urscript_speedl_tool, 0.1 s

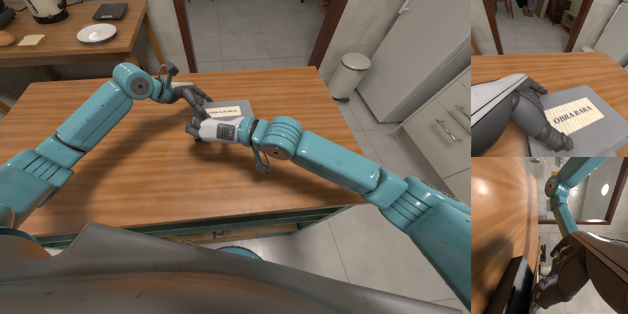R -81 377 322, -39 59 71, -91 -35 -21, 41, tips 15 8 117, 15 85 118, 6 43 74. L -86 413 429, 73 66 -18, 3 -30 -95, 67, tips 16 8 123, 16 -106 124, 6 -44 75. Base. Camera 463, 0 86 51, 100 0 0

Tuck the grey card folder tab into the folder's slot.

speedl(in_tool([0.030, -0.014, 0.023, 0.00, 0.00, 0.00]), a=5) # right
rq_move(145) # right
set_thumb([0.000, 0.000, 0.000]) # right
set_index([0.000, 0.000, 0.000]) # right
set_middle([0.000, 0.000, 0.000]) # right
speedl(in_tool([0.000, 0.000, 0.000, 0.00, 0.00, 0.00]), a=5) # left
rq_move(78) # left
set_thumb([0.000, 0.000, 0.000]) # left
set_index([0.000, 0.000, 0.000]) # left
set_middle([0.000, 0.000, 0.000]) # left
set_base([0.000, 0.000, 0.00])
